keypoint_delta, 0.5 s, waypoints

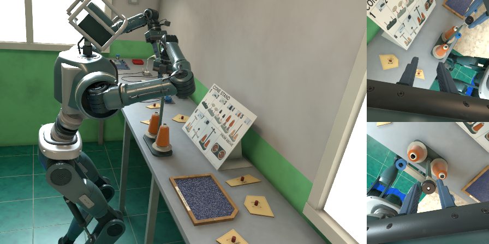R -14 555 1553, 0 100 0, 94 0 -35, 35. L -48 469 1786, 36 82 -44, -75 -2 -66, 38. Base. Camera 861, 6 42 91, 99 -13 0

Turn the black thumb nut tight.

R500500500532500487467500512 L500500500 B500500500
